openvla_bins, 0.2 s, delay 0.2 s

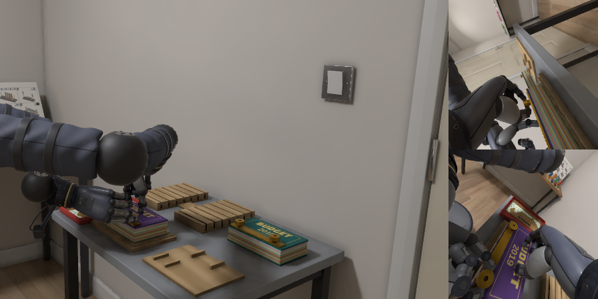R -233 148 1222, -4 98 21, -64 -19 74, 24, tips 15 19 124, 15 74 125, 7 43 75, -10 40 66, -21 39 59. L -232 163 1137, 66 23 72, -69 -18 70, 8, tips 15 -32 125, 15 -66 126, 6 -44 74, -10 -40 66, -22 -40 59. Base. Camera 482, 4 -98 -21

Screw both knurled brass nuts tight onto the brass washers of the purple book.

128 128 128 128 128 128 68 128 128 128 128 128 128 128 128 128 128 128 128 128 128 128 128 128 128 128 133 129 0 128 129 128 128 128 128 128 128 127 128 128 126 128 128 127 128 128 128
